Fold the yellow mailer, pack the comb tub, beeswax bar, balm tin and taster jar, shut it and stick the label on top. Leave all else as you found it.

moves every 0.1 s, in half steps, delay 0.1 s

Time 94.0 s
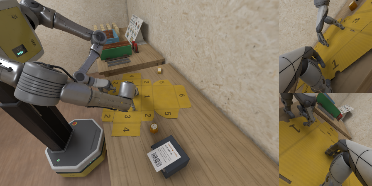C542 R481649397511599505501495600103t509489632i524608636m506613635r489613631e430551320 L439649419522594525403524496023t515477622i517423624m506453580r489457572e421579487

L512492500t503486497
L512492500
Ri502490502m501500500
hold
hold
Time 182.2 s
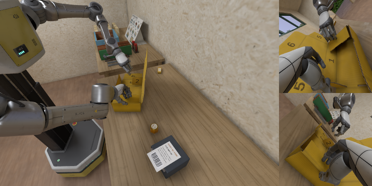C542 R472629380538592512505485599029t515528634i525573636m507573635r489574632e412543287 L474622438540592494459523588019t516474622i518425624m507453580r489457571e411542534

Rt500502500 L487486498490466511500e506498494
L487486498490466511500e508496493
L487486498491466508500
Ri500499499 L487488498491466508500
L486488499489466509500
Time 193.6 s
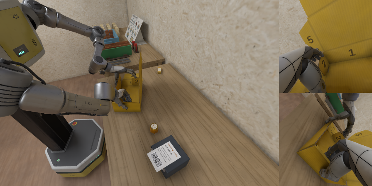C542 R471640379539592495506503600019t516536634i525573635m507570635r489567632e423535300 L468636432530595490410525465104t507523626i525375626m506374628r488373623e411577513

R500500500505500497500t503532485m499487495r500492497
R499500498506500499500t503531486
R499500498508500498500t503531486
R499500498507502496500t503531485 Lt500501499m499504501
R500498500508502498500t502531486
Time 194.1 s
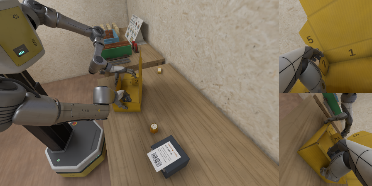C542 R472640379541591500505497600010t517540632i524567634m506566634r489565631e417543293 L468636432530595490410525465104t507522626i525375626m507375627r488373623e411577513

R498498501508502498500t502531486i499485495m500489496
R498496501508500498500t501528487m500490496r500494498
R498496501508500498500t501527487m500489496r500493498 Lt500502499
R500496500508502498500t501527487 Lt500503499m499503501
R500496500508502498500t501528487r500492497
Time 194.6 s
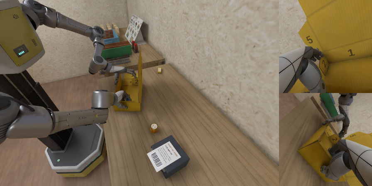C542 R472640379542590506505491599003t518544632i524563633m507564634r489565631e413549290 L468636432530595489410524465104t508521627i525375626m506375627r488373623e411577513

R497496499508502498500t501528486 Lm500503502
R497496499507502496500t500528487r500491497 Lt500501500
R500496500507502496500t500527487 Lm500503502
R500498500508502498500t500527487r500490496
Rt500527487
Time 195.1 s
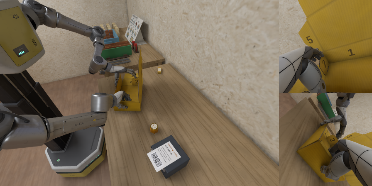C542 R472640378544589511506485599003t518544632i524563633m507564635r489566632e407555287 L468636433530595490410525465104t507523626i525375626m507374628r488373623e411577513

R498498501t499527487m499488494 Lm499503501
Rt499527487
Rt499527487
Rt499527487i499489496r499489495
Rt499527487
R498496501t499527487
R496494500t498527487
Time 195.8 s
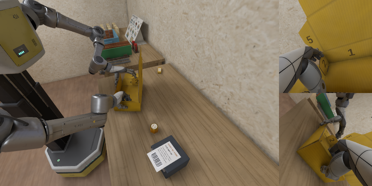C542 R472640378544589512505484599003t518544632i524563633m507564635r489566631e406557286 L468636432530595490410525465104t507523626i525375626m506374627r488373623e411577513

Rt498526487
Rt498526487
Rt498526487
Rt498526487 Lm500504501
R498502501499502498500t496522490i499492497m498490495r500494497
R498514504491504493500t495515494i499496499m499492496r500494498
R494522506486506488500t494511496i500498499r500492497
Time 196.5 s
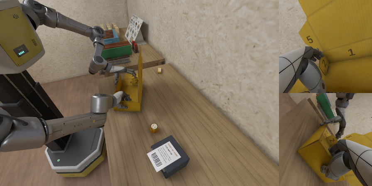C542 R472640378544589511506485599004t518544632i525563633m507564635r489566631e406557286 L468636432530595490410524465104t507523626i525375626m507374627r488373623e411577513

R492526507481504481500t493508497i501500500m500494497
R493530504480502475500t494507498i500501501m499495498
R492526502481502472500t494507497i500503501m499497499r501495498e523500526 Lm499503501
R492522502485502472500t495507498i499498500r501497499e519504524
R494518501489500474500t495507498e508518516
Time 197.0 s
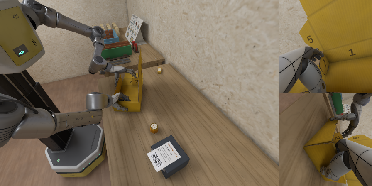C542 R471645379564577495507500600007t517541633i525565634m506563634r489562630e414552293 L468636433530595490410525465104t507523626i525375626m507375627r488373623e411578513

R494514501493500476500t495506498e498524508 Lm499503501
R493514500495500484500t495507498e493526504 L498502501
R495516499496498486500t501509497i500499499m500498500r499501501e488530500
Rt501509497e488530500 Lm499503501
Rt501509497
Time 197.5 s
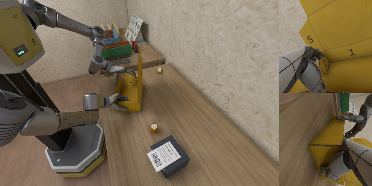C542 R471645379571569491508504600006t517540633i524563634m506562634r489562630e414554294 L468636433530595489410525465104t507523626i525375626m507374627r488373623e411577513

Rt500509498
Rt500509498r500499500 Lm499502501
R495514499t500509498i500499500
Rt500508497
Rt500508497
Rt501514495i499496499m500497499r500498499 L500496500501504502500
R496512500502496492500t503526489i499489496m500493497r500497499 L500484500504514502500
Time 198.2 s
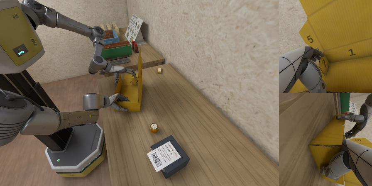C542 R471646379571570491509504600006t517541633i524564634m506563634r488563631e415553294 L468636433530595489410524465104t507523626i525375626m506374627r488373623e411577513

R497510502504496495500t504534483i498485494m500490496r500496498 L498470501505526501500
Rt504533483 L497464499507532500500m501499500
Rt504534482i498485494m500490496 L497464502507532500500m501498499
Rt504534482 L499466505507530500500e508446533
Rt504534482i498485493 L498470508507530503500
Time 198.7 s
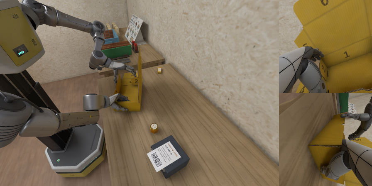C542 R471646379571571493508503600003t517542633i524562634m506562634r488562630e414554294 L467629433527596489404525487104t507523626i525375626m506375628r488373623e412569520

Rt504534482 L497470511507532503500
R497508499t504534482 L496474516507532500500
Rt504534482 L496476521507532500500
Rt504534482 L497478525507530500500
Rt504534482m499489495 L495480526507530500500e487446536
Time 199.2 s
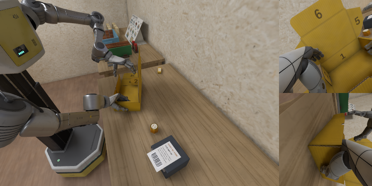C542 R471646379571570493507503600003t517542633i523562634m507562635r488563631e414554294 L467622436523597489405524518104t507523626i525375626m506374627r488373623e411555530

Rt504534482 L495482526507532500500
Rt504534482 L496482528508532502500
Rt504534482 L497484525507526503500
Rt504534482 L499490514503514501500
Rt504534482
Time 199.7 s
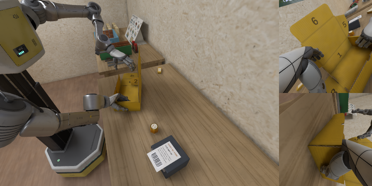C542 R471646379571570493507503600003t517542633i523562634m506562635r488563631e414554293 L465617444519598490414521546104t507523626i525375626m506374627r488373623e407541538

Rt504534483
Rt504534483i499485494
Rt504534482
Rt504534482
Rt504534483
Rt504534483 L499500498
Rt504534483
Rt504534483
Rt504534483
Rt504534482r501496499
Rt504534482 Lt501493503i500497499m500499500
Rt504534482 Lt505466510i501488494m500491500r500497499
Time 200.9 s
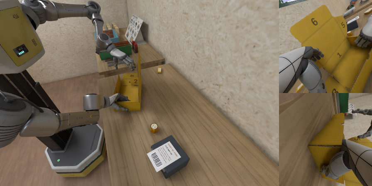C542 R471646379571570493507503600003t517543633i525562634m506562635r488563631e414554293 L466617444519598490414521547104t507523626i525375626m506374627r488373623e406541539

Rt504534482 Lt511428507i503478486m499480496r498487495
Rt504534482 Lt517402486m499468487r495481491
Rt504534482 Lt517414470i503485487m498472485r494477485
Rt504534482 Lt512446469r495484488
Rt504534482 Li501494494m499495495
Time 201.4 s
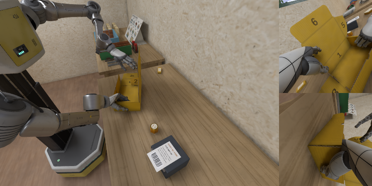C542 R471646379571570493507503600003t517543633i525562634m506562635r489563631e414554293 L466617444519598490414521547060t524422623i528351611m505339615r483352613e406541539

Rt504534482 Li500501500m500502502
Rt504534482 Lt500501499i501509509m500539523r501515513
Rt504533482 Lt499506499i502523519m501597515r504572524
Rt504533482 Lt498514499i502527519m501612465r507609489
Rt504533482 Lm501571434r507588441
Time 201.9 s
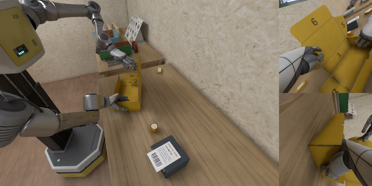C542 R471646379571570493507503600003t517543633i525562634m506562635r489563631e414554293 L466617444519598490414521547013t529400604i530357617m505386636r483372625e406541539

Rt504533483 Lt499509500i501510505m500521452
Rt504533483 Lt499505500i500507503m500501485r501504471
Rt504533483 Lt500503499m500500497r500500493
Rt504533483 L497500499m501500497r500499496
Rt504533483 L488504514500512500500t500501501i500501501
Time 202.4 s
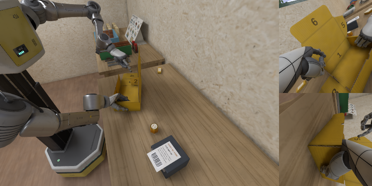C542 R471646379571570493507503600003t517543633i525562634m506562635r489563631e414554293 L466617444519598490414521547000t527414602i531381630m505458575r489460567e406541539

Rt504533483 L474512534500526500500t500501501r500499498
Rt504533483 L466516548497534499500m500500497
Rt504533482 L464516549497536499500
Rt504533482 L464518549498536501500
Rt504533483 L464518549498536501500
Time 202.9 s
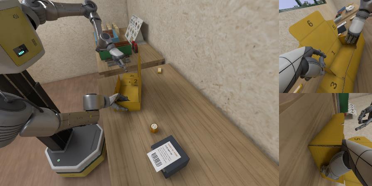C542 R471646379571570493507503600003t517543633i525562634m506562635r489563631e414554293 L459620453517597485428522565000t527414602i531381631m505457573r489459563e396539547

Rt504533483 L464516549497536499500m500500497
Rt504533483 L464516549497536499500
Rt504533482 L466518548500536500500
Rt505533482 L468518547500536500500m501500498
Rt505533482 L470526544498536501500
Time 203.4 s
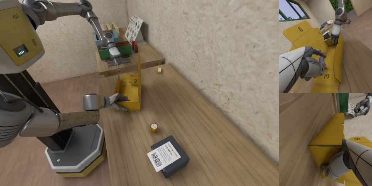C542 R471646379571570493507503600003t517543633i525562634m506562635r489563631e414554293 L449625466512597480453523585000t527415602i531381631m505457571r489459563e385538554

Rt505533483 L479536538498534501500
Rt505533483m500488494 L493558523498530501500m500500498
Rt505533482 L510580508500526500500
Rt505533482 L537562499500516500500
Rt505533483 L562524498
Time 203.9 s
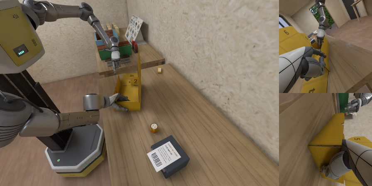C542 R472646379571570493507503600003t517543633i525562634m507562634r489563631e414554293 L446641475504597475482525595000t527415602i531382631m506457570r489459563e389548550

Rt505533483 L568500492
Rt505533483 L561496482
Rt505533483 L554496470
Rt505533483 L548496460
Rt505533483 L537498450i498499499
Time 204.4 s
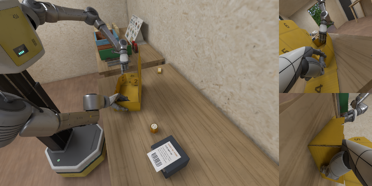C542 R472646379571570493507503600003t517542633i525562634m508562634r489563631e414554293 L462642471504597475483525595000t527415602i532382631m506457570r489459563e398551543

Rt505533483 L525498441502500499500
Rt505533483 L511498437i499498499
Rt505533483 L497498437
Rt505533483 L483498440
Rt506533483 L472500445
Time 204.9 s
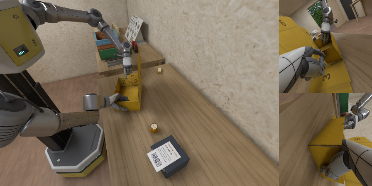C542 R472646379571570493507503600003t517542633i525562634m508562634r489563631e414554293 L467642454504597476483524596000t527415602i530383631m506457570r489459563e407553534

Rt506533483 L462500455
Rt506533483r500495498 L455500464
Rt506533483 L462500476
Rt506533482m498488494 L471500487i501498500
Rt506533482 L484500496
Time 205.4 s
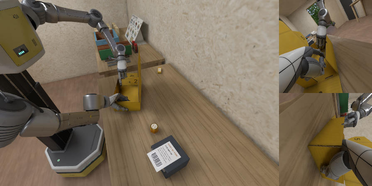C542 R472646379571570493507503600003t517543633i525562634m508562634r489563631e414554293 L459642445504597476483524596000t527415602i530382631m506457570r489459563e407553535

Rt506533483
hold
Li502499500
L508490502
L523478507i502501500
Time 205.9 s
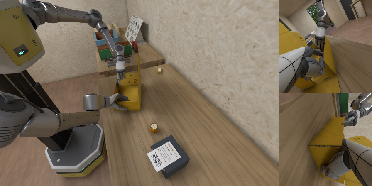C542 R471646380571570494507502600003t517543633i525562634m506563634r489563631e414554293 L457642445504597476483525595000t527415602i531379631m506457570r489459563e406553536

L534458517
L535438528
L533442550500502500500
L528466579500504500500i499501500
L527482596498506501500
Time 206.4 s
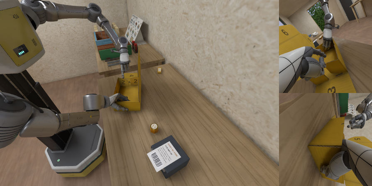C542 R471646379571570493507502600003t517543633i525562634m506562634r489563631e414554293 L466630454504597476484525596000t527415602i532380631m506457570r489459563e407544537

L526486598497508499500
L523494601
L519502598
L515510598500496500500
L509520597501492502500
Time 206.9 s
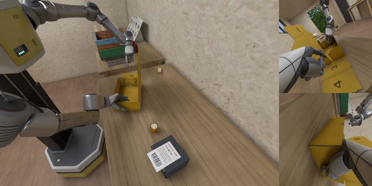C542 R471646379571570493507503600003t517543633i525562634m506562634r489563631e414554293 L472629484504596474487526596000t527415602i531381631m506457570r489459563e400543543

L505530595501490502500
L503538591500490500500
L503554571502492499500
L502570538
L501556513
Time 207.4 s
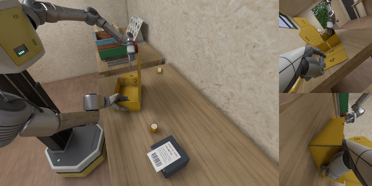C542 R471646379571570493507503600003t517543633i525562634m506562634r489563631e414554293 L474640505505596474480527594000t527415602i531381631m506457570r489459563e398551544

L498524501
hold
hold
L501498497500498500500
L501498497
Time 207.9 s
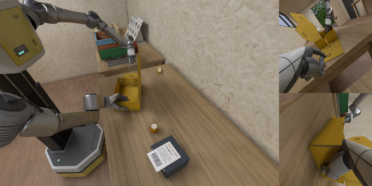C542 R471646379571570493507503600003t517543633i525562634m506562634r489563631e414554293 L474646506506597474480526594000t527415602i531381631m506457570r489459563e398556541

R496508498501500495500 L498502497
R498508497506500494500 L496510498
R497510495508500493500 L495520499
R497508495508500493500 L495522499
R497508495509500495500 L496522498
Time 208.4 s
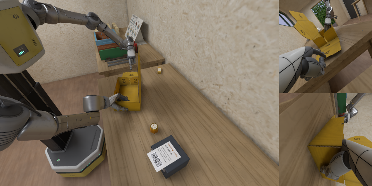C542 R471646379571570496507498600003t517542633i525562634m506562634r489563631e411557291 L473650506506596474480526594000t527415602i531381631m506457570r489459563e398560540

R497510495510500494500 L496524498
R497510495508500493500 L494522494
Rt504534482m500490495r500496499 L496512486
R498510497503500493500t504534482 L499504479
Rt504534482r500495498 L500498477
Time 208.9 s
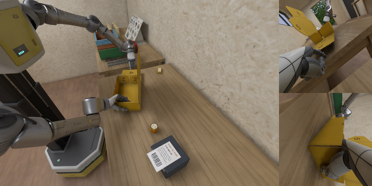C542 R471646379571570500507493600003t517543633i525562634m506563634r489563631e407561289 L473654504506596474480526594000t527415602i531381631m506457570r489459563e399563538

Rt504534482 L499494479
Rt504534482 L498488485
Rt504534482 L497480488
Rt504534482 L499472487
R497508499499500494500t504534482 L500468484
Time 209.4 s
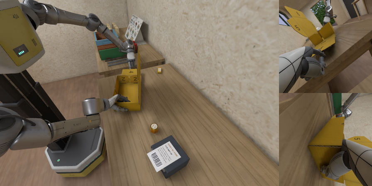C542 R471646379571570500507492599003t517543633i525562634m506563634r489563631e406562289 L473651500506597475480526594000t527415602i531382631m506457570r489459563e399561539

R497508502494500494500t504534482 L503462477500506500500
R497510502491500493500t504534482 L505458469500512500500
R497510502490500495500t504534482 L507454461500514500500i500499500
R497508502490500495500t504534482r500496499 L505450450500514500500
R498508504490500495500t504534482 L506448440500514500500
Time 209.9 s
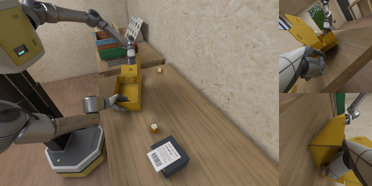C542 R471646379571570496507499600003t517543633i525562634m506563634r489563631e411557291 L474639491504597474489526596000t527415602i531382631m506457570r489459563e402552540

R497510502490500495500t504534482e523490523 L507448433500514500500
R497510502490500495500t504534482r500495498 L506452429501514502500
R497510502490500495500t504534482 L504458430501512502500i500499499
Rt504534482 L501468432
Rt504534482m499490496r500496499 L498474438i500497499
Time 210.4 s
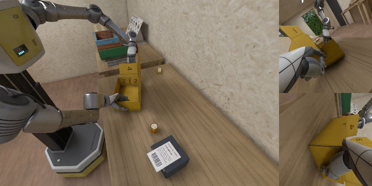C542 R471646380571570491507507600003t517543633i525562634m506562634r489562631e416552295 L476628474500597475499525597000t527415602i531383632m506457570r489459563e407546536

Rt504534482 L495482449i500497499e515490486
Rt504534482 L496490463e513494487
Rt504534482r500495498 L498496480
Rt504534482 L499498505
Rt504534482 L501498541
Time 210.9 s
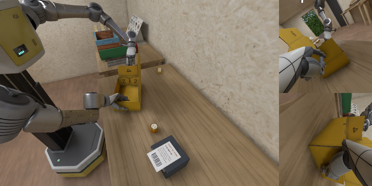C542 R471646380571570491507507600003t517543633i525562634m505562634r489562631e416552295 L475626464500597475499525597000t527415602i531381631m506457570r489459563e410543534

Rt504534482 L501496572
Rt504534482 L502498585
Rt504534482 L503502587
Rt504534482 L505504586
Rt504534482 L506506585i500501500
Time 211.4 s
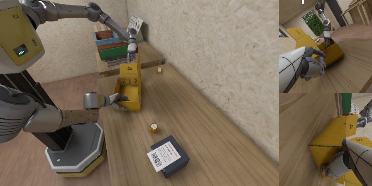C542 R471646380571570491507507600003t517542633i525562634m505562634r489562631e416552295 L476626485501597474499526597000t527415602i531380631m506457570r489459563e406543538

Rt504534482i497485493 L505508586500500500500
Rt504534482 L505508574
Rt504534482r500496499 L503504540
Rt504534482 L501500509
Rt504534482 L499498498
